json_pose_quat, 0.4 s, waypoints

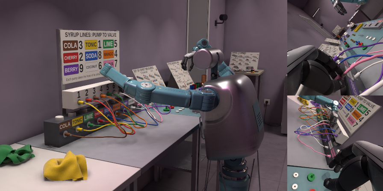R 426 -372 288, 8 17 -98, 58 79 19, 25, tips 15 27 124, 24 67 126, 7 67 125. L 650 141 195, 11 -42 -90, 1 90 -43, 9, tips 15 -35 124, 24 -59 126, 7 -60 125. Base. Camera -335 1840 520, 44 -88 -18, -89 -45 0
{"right": {"position": [0.426, -0.372, 0.288], "rotation": [0.012, 0.306, 0.947, 0.095], "gripper": 0.025, "thumb": [0.015, 0.027, 0.124], "index": [0.024, 0.067, 0.126], "middle": [0.007, 0.067, 0.125]}, "left": {"position": [0.650, 0.141, 0.195], "rotation": [0.052, -0.008, 0.974, -0.218], "gripper": 0.009, "thumb": [0.015, -0.035, 0.124], "index": [0.024, -0.059, 0.126], "middle": [0.007, -0.060, 0.125]}, "base": [0.000, 0.000, 0.000]}

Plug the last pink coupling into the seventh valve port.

{"right": {"position": [0.427, -0.371, 0.287]}, "left": {"position": [0.656, 0.142, 0.195], "rotation": [0.038, -0.006, 0.975, -0.217], "gripper": 0.000, "thumb": [0.018, -0.062, 0.112], "index": [0.021, -0.044, 0.120], "middle": [0.006, -0.047, 0.118]}, "base": [-0.001, 0.000, 0.000]}
